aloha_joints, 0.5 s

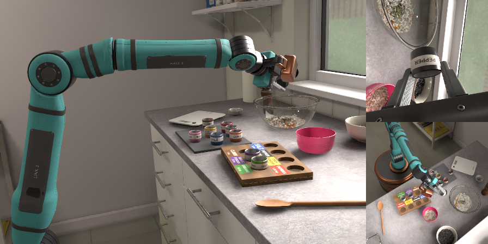R joints 28 10 83 45 39 28, 876 -316 211, 86 5 -50, 49 17 86, 43. Camera -75 -1156 410, 52 81 -25, 83 -56 -7
[0.484, 0.177, 1.457, 0.777, 0.687, 0.491, 0.39]

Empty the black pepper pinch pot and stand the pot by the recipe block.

[0.520, 0.095, 1.590, 0.114, 0.648, 0.104, 0.32]
